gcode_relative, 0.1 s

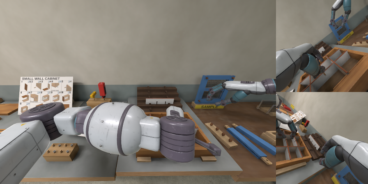R 647 -473 175, 29 23 -93, 74 56 37, 20, tips 22 52 151, 30 96 155, 6 90 155. L 590 -209 95, 39 -14 -91, -84 35 -41, 19, tips 23 -53 151, 30 -96 155, 6 -90 155. Camera 266 -10 449, 89 -9 -44, -10 -100 0

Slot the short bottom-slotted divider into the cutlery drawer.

T1 G91 G1 X7.9 Y8.5 Z-1.8 A0.1 B0.0 C-1.0 S20.2
T2 G91 G1 X8.8 Y19.3 Z6.3 A0.1 B0.4 C-1.6 S19.4
